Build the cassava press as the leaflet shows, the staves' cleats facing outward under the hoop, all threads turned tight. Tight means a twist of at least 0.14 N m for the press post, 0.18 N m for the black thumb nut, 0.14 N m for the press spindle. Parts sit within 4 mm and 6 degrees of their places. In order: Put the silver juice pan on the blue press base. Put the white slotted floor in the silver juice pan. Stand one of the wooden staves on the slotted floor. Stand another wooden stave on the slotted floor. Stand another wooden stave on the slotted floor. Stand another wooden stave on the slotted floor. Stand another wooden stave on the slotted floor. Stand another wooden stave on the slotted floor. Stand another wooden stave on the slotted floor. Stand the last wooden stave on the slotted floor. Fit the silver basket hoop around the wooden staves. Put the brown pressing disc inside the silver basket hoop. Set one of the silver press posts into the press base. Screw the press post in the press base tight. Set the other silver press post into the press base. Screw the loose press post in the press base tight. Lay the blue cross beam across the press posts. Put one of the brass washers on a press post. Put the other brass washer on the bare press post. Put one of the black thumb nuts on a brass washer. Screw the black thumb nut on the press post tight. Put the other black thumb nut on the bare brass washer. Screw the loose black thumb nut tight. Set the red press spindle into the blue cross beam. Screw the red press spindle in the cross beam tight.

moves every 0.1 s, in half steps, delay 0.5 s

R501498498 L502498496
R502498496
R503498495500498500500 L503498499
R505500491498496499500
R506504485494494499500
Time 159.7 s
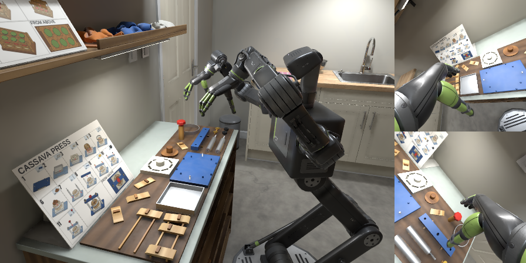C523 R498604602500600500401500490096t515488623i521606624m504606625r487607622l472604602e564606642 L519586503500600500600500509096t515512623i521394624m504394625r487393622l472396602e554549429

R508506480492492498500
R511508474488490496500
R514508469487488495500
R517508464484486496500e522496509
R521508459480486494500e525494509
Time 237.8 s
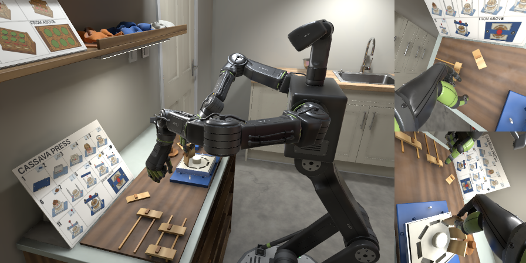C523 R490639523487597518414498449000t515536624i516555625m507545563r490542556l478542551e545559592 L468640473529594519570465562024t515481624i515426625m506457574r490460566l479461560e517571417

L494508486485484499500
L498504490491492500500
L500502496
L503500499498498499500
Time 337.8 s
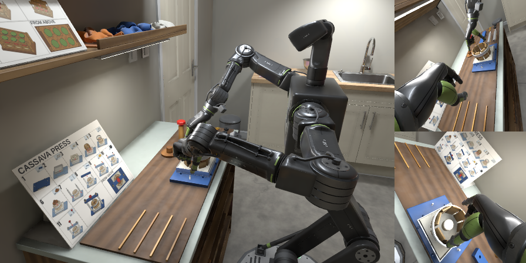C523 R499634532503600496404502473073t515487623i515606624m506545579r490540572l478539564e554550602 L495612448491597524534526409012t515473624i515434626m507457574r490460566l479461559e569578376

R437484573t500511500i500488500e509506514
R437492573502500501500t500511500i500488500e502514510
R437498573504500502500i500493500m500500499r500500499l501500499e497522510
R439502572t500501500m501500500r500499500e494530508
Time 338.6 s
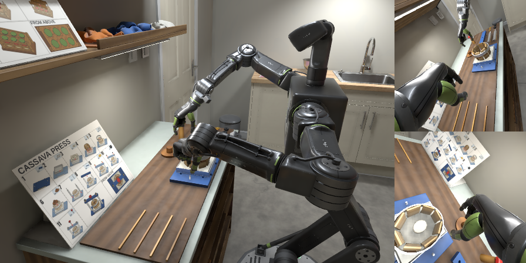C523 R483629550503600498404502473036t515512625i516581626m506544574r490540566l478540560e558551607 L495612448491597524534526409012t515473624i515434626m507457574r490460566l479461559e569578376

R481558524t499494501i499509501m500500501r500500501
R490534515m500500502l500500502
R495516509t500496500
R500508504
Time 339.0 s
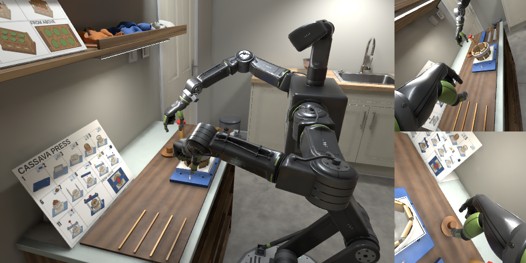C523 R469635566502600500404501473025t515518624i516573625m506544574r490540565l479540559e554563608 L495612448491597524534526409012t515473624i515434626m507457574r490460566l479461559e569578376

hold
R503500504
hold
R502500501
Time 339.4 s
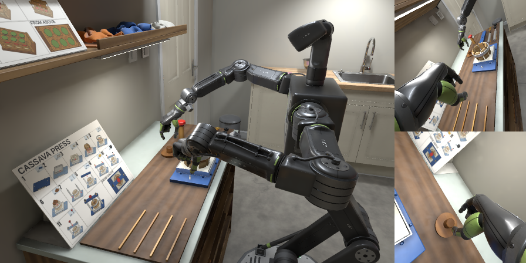C523 R465646570501600500404501473027t514518625i515576625m506543574r490540566l479539559e552569607 L495612448491597524534526409012t515473624i515434626m507457574r490460566l479461559e569578376

hold
hold
R504518502502498501500e493504492
R504540502
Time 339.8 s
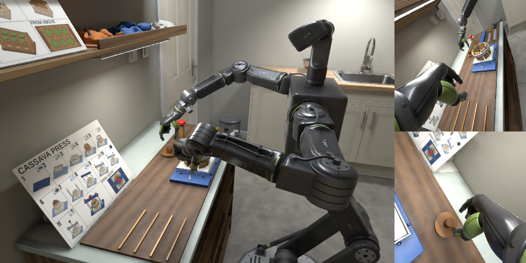C523 R464648570501600500404501473029t515517624i515577625m506543574r490540566l479539560e552571607 L495612448491597524534526409012t515473624i515434626m507457574r490460566l479461559e569578376

R502548501
R502542501
R502534501
R504528500t500506500i500495500
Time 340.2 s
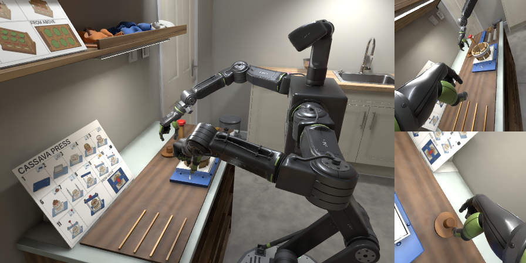C523 R464648570501600500404501473029t515517624i515577625m506543574r490540566l479539560e552571607 L495612448491597524534526409012t515473624i515434626m507457574r490460566l479461559e569578376

R504516500
R504506502i500495500
Rt500504500i500495500
R502498501t500504500i500495500
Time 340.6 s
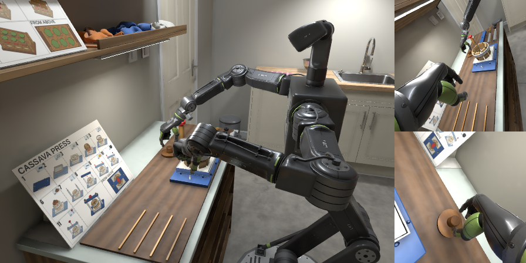C523 R464657570501600501404501472029t515517624i515577625m506543574r490540566l479539560e550575605 L495612448491597524534526409012t515473624i515434626m507457574r490460566l479461559e569578376

Ri500495500
Rt500499500i500495500
Rt500501500i500498500
Rt501506499i501495499m500500499r500500499l500500499
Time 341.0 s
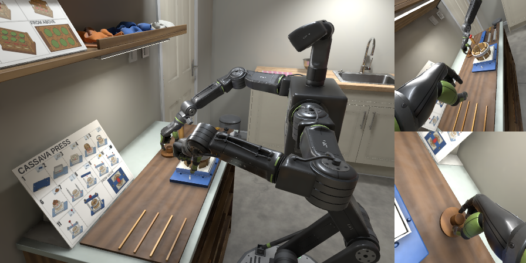C523 R464661570501600501404501472021t515522624i515572625m506543574r490540566l479539560e550578605 L495612448491597524534526409012t515473624i515434626m507457574r490460566l479461559e569578376

Rt501512498i501492498m500500497r500500497l501500497
Rt501513497i501490497
R502494501t501513497i501489497m500500497r500500497
R502480501i501488497m500500497r500500497l501500498
R504460500m500500497l501500498
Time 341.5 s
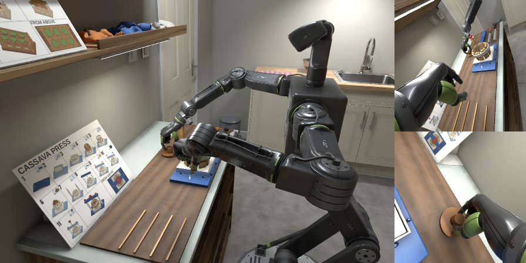C523 R464661570501600501404501472017t515523624i515568626m506543574r490540566l479539560e550578605 L495612448491597524534526409012t515473624i515434626m507457574r490460566l479461559e569578376

R510432494m500500497r500500497l500500498e510452507
R515410488m500500497r500500497l500500498
R519396485500502500500
R521396482m500500497r500501498l500501498
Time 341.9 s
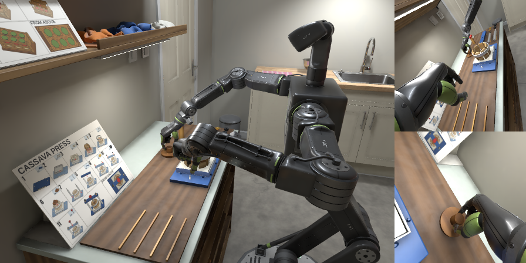C523 R464661570501600501404501472015t515526624i515567625m506544571r490540563l479539557e550578605 L495612448491597524534526409012t515473624i515434626m507457574r490460566l479461559e569578376

R523398478498504499500e521436502
R528404472498504499500
R538420461500504500500m500501498r499501499l500501499
R550440452500506500500
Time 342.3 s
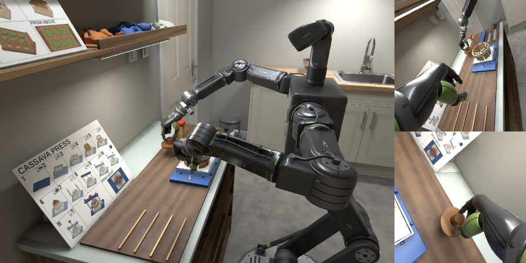C523 R466646569500600501404501472015t515526624i515567625m507544567r490540559l479539554e552569607 L495612448491597524534526409012t515473624i515434626m507457574r490460566l479461559e569578376

R562466438498508499500
R572488427498510499500r500501499l500501499e509452475
R574502424500510500500e501456469
R574506424500510500500e495466466
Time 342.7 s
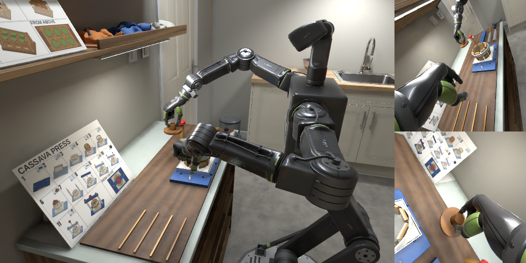C523 R472623562500600501403500476015t515526624i515567625m507544564r490541558l479541552e558552608 L495612448491597524534526409012t515473624i515434626m507457574r490460566l479461559e569578376

R569522428498510499500e485482465
R563536436499510497500
R542536459
R524530481500504500500
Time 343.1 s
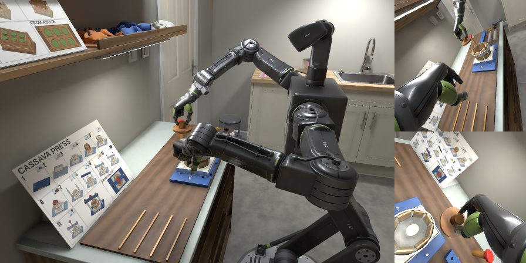C523 R486619547500600501402500482015t515526624i515567625m507545563r490542556l478542551e560542604 L495612448491597524534526409012t515473624i515434626m507457574r490460566l479461559e569578376

R509520496
R504510500
R504504502
R504502502
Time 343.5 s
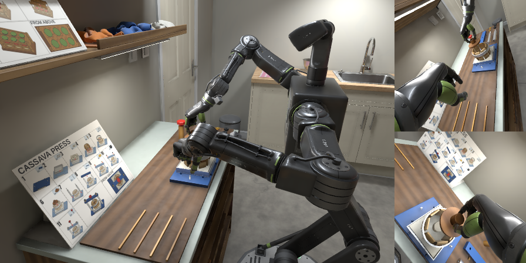C523 R498624535500600501401500488015t515526624i515567625m507545563r490542556l478542551e558540598 L495612448491597524534526409012t515473624i515434626m507457574r490460566l479461559e569578376

Rt499512497i502488497r500501499
hold
hold
hold
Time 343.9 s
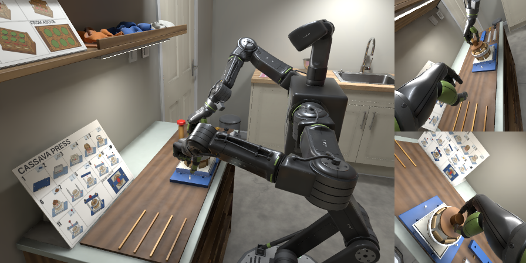C523 R499628533500600501401500490015t515526624i515567625m507545563r490542556l478542551e555542596 L495612448491597524534526409012t515473624i515434626m507457574r490460566l479461559e569578376

hold
R502506501t502511498
R502514501
R502522501
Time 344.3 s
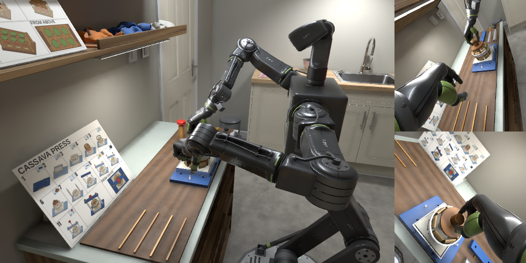C523 R499629533500600501401500489015t514526624i515567625m507545563r490543556l478542551e555542596 L495612448491597524534526409012t515473624i515434626m507457574r490460566l479461559e569578376

R502524501e489512494
R504526502
R504526502
R503526504
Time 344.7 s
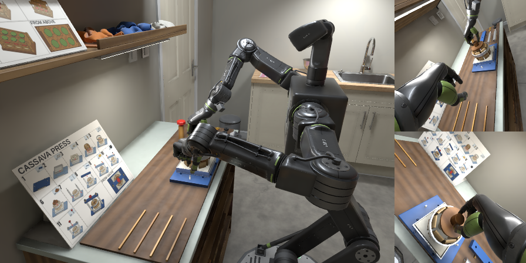C523 R499630533500600500401500490015t514526624i515567625m507545563r490543556l478542551e554543596 L495612448491597524534526409012t515473624i515434626m507457574r490460566l479461559e569578376

R501526503
R502528501
R502526501
R502518501
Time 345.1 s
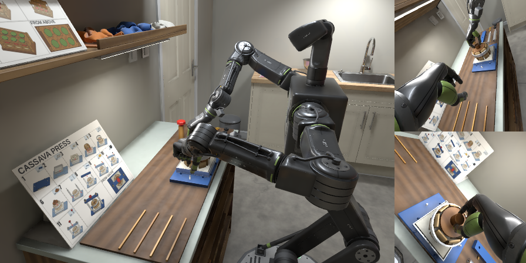C523 R499636533500600501401500489015t514526624i515567625m507545563r490543556l478542551e552546596 L495612448491597524534526409012t515473624i515434626m507457574r490460566l479461559e569578376

R502510501
R504506502
R504502502
R504502502
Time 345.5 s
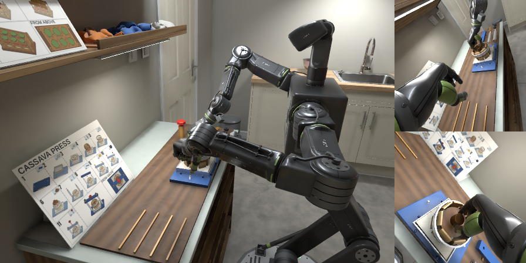C523 R499642533500600500401500489015t514526624i515567625m507545563r490543556l478542551e550551596 L495612448491597524534526409012t515473624i515434626m507457574r490460566l479461559e569578376

hold
hold
R502498501
hold
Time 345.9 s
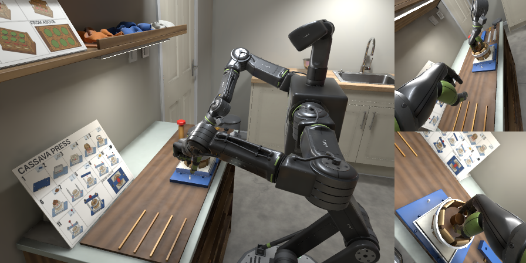C523 R499645533500600500401500489015t514526624i515567625m507545563r490543556l478542551e549553596 L495612448491597524534526409012t515473624i515434626m507457574r490460566l479461559e569578376

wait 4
R502498501
hold
Rt501508498i501492498
R504500502t500502500i500498500
R504502502t500499500i500501500
Rt500497500i500503500
R504494502t500495500i500505500m500500501r500500501
R504466502t500494500i500506500m500499505r500499502l500500503
R502440501t501496500i500504500m500500506r500498506l501498505
R502428501m500500506r500499504l501498506e524450501
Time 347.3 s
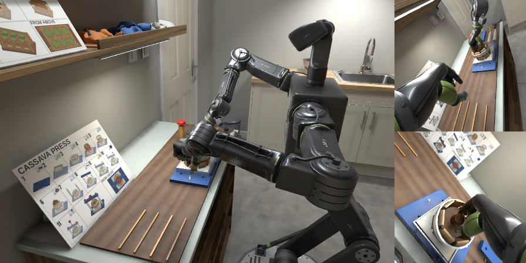C523 R499644533500600500401500489016t514525625i515568626m507545563r490543556l478542551e549554596 L495612448491597524534526409012t515473624i515434626m507457574r490460566l479461559e569578376

R504434500t501500500m500500506r500499507l500499503e523452499
R504458500m500499505l500500502
Rr500499504l500500502
Rr500500502
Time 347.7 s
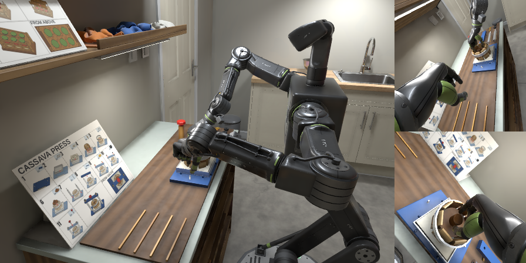C523 R499640533500600500401500489024t514520625i515574626m507544566r490542557l478542552e550552596 L495612448491597524534526409012t515473624i515434626m507457574r490460566l479461559e569578376

hold
hold
Rt500496501i501505501m499500506
Rt500486501i501516501m499503522
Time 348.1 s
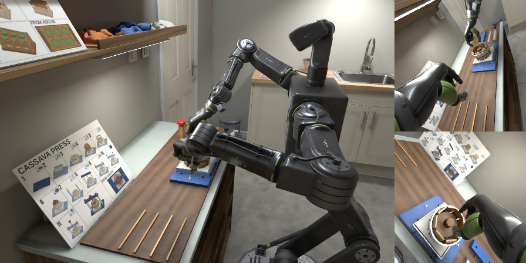C523 R499630533500600501401500489025t515519624i515575626m507543573r490540565l478540557e554543597 L495612448491597524534526409012t515473624i515434626m507457574r490460566l479461559e569578376

Rt500476500i503524500m497531545l500499501
Rt500475498i506522498m499554544
Rt500482497i506514498m500552526
Ri506508498m503536507l501500500
Rm502517500
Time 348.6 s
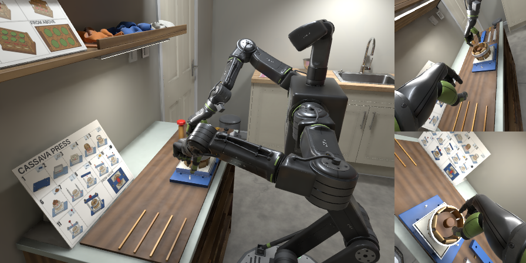C523 R499630533500600501401500490026t515518625i515576626m506543575r490540566l478540558e554543597 L495612448491597524534526409012t515473624i515434626m507457574r490460566l479461559e569578376

hold
hold
R503500506t500501501i500499501m500499500
R508506524498504499500t500517501i500484501m500488500
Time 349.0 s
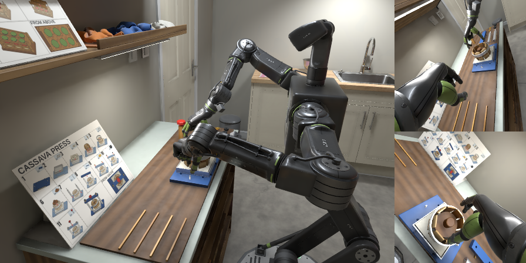C523 R499630533500600501401500489089t515492624i521602625m504590625r490540566l478539559e554543597 L495612448491597524534526409012t515473624i515434626m507457574r490460566l479461559e569578376

R516512547498508499500i500485501
R524512571500512500500i500489500m500488500
R530510588500514500500t500512500i500490500m500488500e542526570
R531506595500514500500t500515500i500488500m500488500e554530578
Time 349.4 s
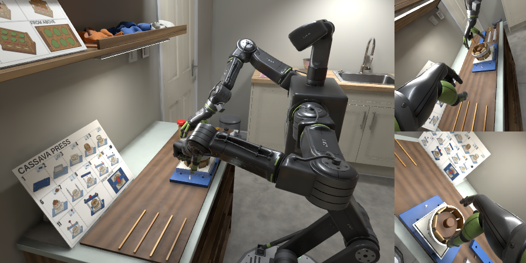C523 R499630533500600501401500489096t515488623i524606624m506606625r490540566l479539559e554543597 L495612448491597524534526409012t515473624i515434626m507457574r490460566l479461559e569578376

R531502595500514500500t500514500i500489500m500488500e564538581
R532498594500516500500t500504500i500490500m500488500e568536572
R532500594500516500500t500502500i500495500m500495500e575542569
R530502593501516498500t500502500i500496500m500495500e575540560
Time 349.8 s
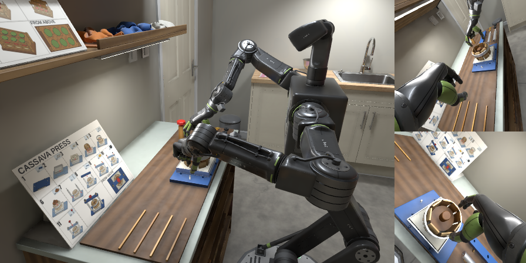C523 R502632542500600500400500495073t515505624i524591625m506594625r490540566l479539559e558545604 L495612448491597524534526409012t515473624i515434626m507457574r490460566l479461559e569578376

R530506593501516498500m500497500e578550554
R529522587500514500500i500496500e571546542
R526544579500512500500t500499500i500499500m500499500e560544532
R522564566500510500500t501500500e546554524
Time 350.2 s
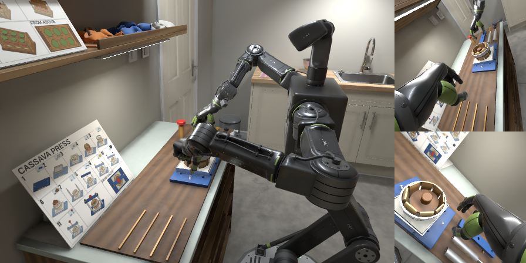C523 R508633562500600500400500506045t515518624i524578626m506579625r490540566l479539559e572553621 L495612448491597524534526409012t515473624i515434626m507457574r490460566l479461559e569578376

R518572552500510500500t500501500
R511556535t500501500
R508534520
R506518510502502501500
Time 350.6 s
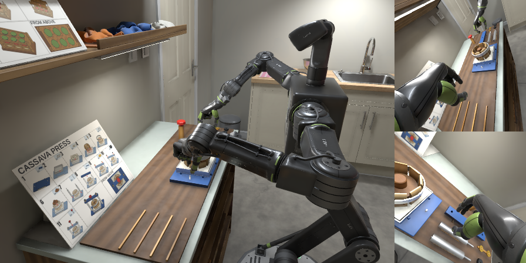C523 R514635582500600500402501517038t515520624i524573626m506574625r490540566l479539559e588563632 L495612448491597524534526409012t515473624i515434626m507457574r490460566l479461559e569578376

R503508506
R503502504
hold
hold
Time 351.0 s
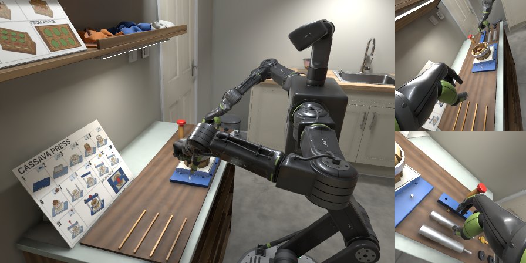C523 R518650594501600499403501523038t515520624i524573626m506574625r490540566l479539559e595573636 L495612449491597524534526409012t515473624i515434626m507457574r490460566l479461559e569578376

hold
hold
hold
R501498498
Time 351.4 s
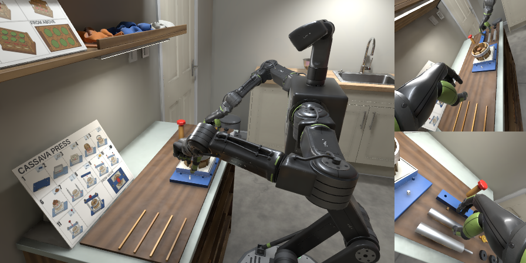C523 R518652595500600500403500524038t515520624i524573626m506574625r490540566l479539559e596574636 L495612448491597524534526409012t515473624i515434626m507457574r490460566l479461559e569578376

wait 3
R503520499
R503542499
R502550501
R500544500
R500536500502500501500
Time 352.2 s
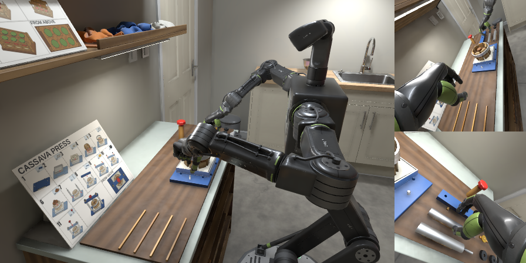C523 R518652595500600500403500524038t515520624i524573626m506574625r490540566l479539559e595574636 L495612448491597524534526409012t515473624i515434626m507457574r490460566l479461559e569578376

R502528501t500504500i500494500m500495500
R503516499
R503506499t500504500i500494500m500495500
R502500501t500504500i500494500m500495500
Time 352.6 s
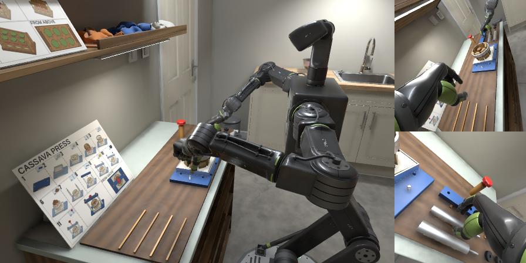C523 R518660595501600500403501524038t515520624i524573626m506574625r490540566l479539559e592578636 L495612448491597524534526409012t515473624i515434626m507457574r490460566l479461559e569578376

Rt500504500i500494500m500495500
Rt500504500i500494500m500495500
Rt500504500i500498499m500495500
Rt500501500i500497499m500499500
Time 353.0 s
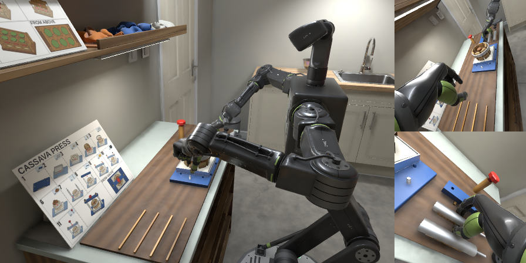C523 R518665594500600501403500524031t515523624i524569626m506570625r490540566l479539559e591580635 L495612448491597524534526409012t515473624i515434626m507457574r490460566l479461559e569578376

Rt501513496i498491497m500494497r500500499l500500499
Rt502526491i497485495m500488494r500500497l500500497
Rt504535485i497480493m499484492
Rt504533486r500500497
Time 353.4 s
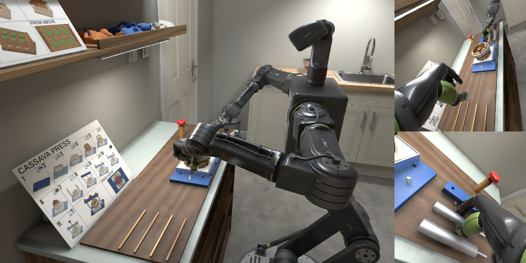C523 R518666595500600501403500524022t515527625i524563626m506564626r490540566l479539559e591580635 L495612448491597524534526409012t515473624i515434626m507457574r490460566l479461559e569578376

Rt504533486m499484493r500500497l501501498 Lt500504501i500494501m499500504
Rl501501498 Lt500516502i500484502m498495523
Rr500500497l501501498 Lt500529501i502471501m497472544
Ri495480492r500500497l500500498 Lt500531499i506468498m500448545
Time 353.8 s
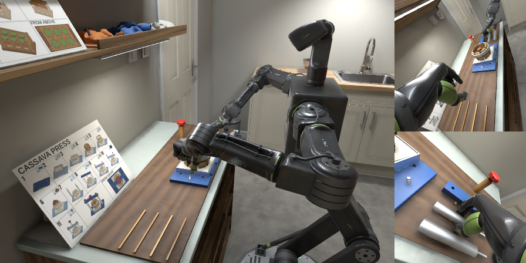C523 R518666595500600501403500524019t515529624i524562626m507563625r490540564l479539557e591580635 L495612448491597524534526409012t515473624i515434626m507457574r490460566l479461559e569578376

Lt500525497i504479497m502448527
Rm498484492r500501497l500500498 Li506489497m501464508
Lm501482500
hold
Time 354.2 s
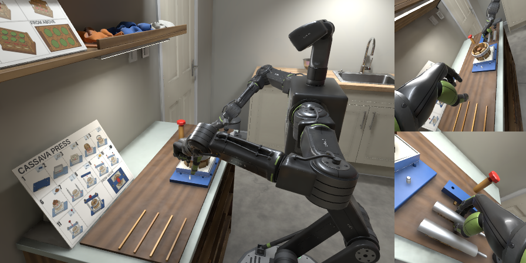C523 R518666595500600501403500525018t516529624i525562626m507563625r490540561l479540555e591580635 L495612448491597524534526409027t515482626i516423627m505456589r490460566l479461559e569578376

Rr499501499l500501499
hold
hold
Rr500502499
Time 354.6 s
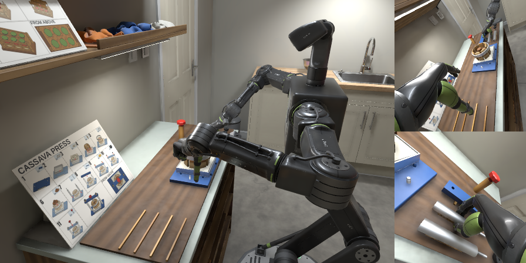C523 R518666594500600501403500524018t515529624i523562626m506562625r490541558l479540552e591580635 L495612448491597524534526409096t515511623i522395625m506399626r490460566l479461559e569578376

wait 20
R503480499
R503458499t503533486
R500434496504498502500
R498414490507496504500
R499400481511492506500
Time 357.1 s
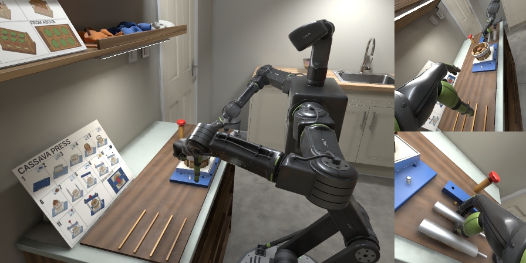C523 R518666594500600501403500524018t515529624i523562626m505562625r490543556l478541551e591580635 L495612448491597524534526409096t515512623i524394624m506394626r490460566l479461559e569578376

R497394476514488507500e504458497 L503496504t500490501i500508501m500506499
R495392475514486507500e500454496 L501486523498502499500t500483501i500516501m500512499
R495392475516486508500e500456496 L501474550496504500500m500512500
R494392472519486512500e495458493 L500464577494506499500t500487500i500512500m500513500
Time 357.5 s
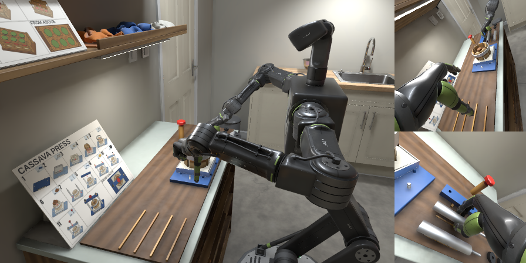C523 R518658594500600502403499524018t514529624i523562626m505562625r490543556l478541551e593577636 L495612449491597524534526409096t515512623i524394624m506394626r490460566l479461559e569578376

R494398465520482513500e485454485 L502458591492508498500t500486500i500512500m500513500
R490406454527476517500e475450482 L501452598491510500500t500486500i500513500m500512500
R488416446534472520500 L500452599491510500500t500494500i500511500m500512500
R487446439541468521500 L501452598492508498500t500497500i500505500m500506500
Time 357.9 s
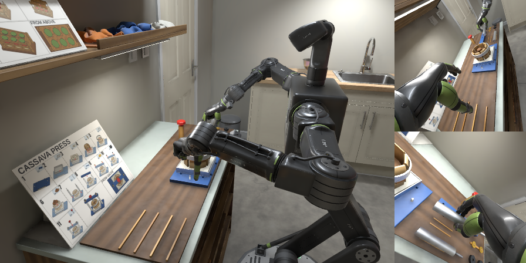C523 R516637590494599511402492516018t514529624i523562626m505562625r490543556l478541551e595569636 L495611450491597524533525409086t515503624i524403625m506400625r490460566l479461559e568578376

R487474434543466525500 L502452598494508499500t500498500i500503500m500505500
R485494433545464526500 L502452598494508499500m500503500
R484502433545464526500e428490457 L502452598491508500500i500502500m500502500e420462580
R485504433545464526500e429492454 L501452598491508500500t500494499i500504499m500504499r500500498l500500498e430456585
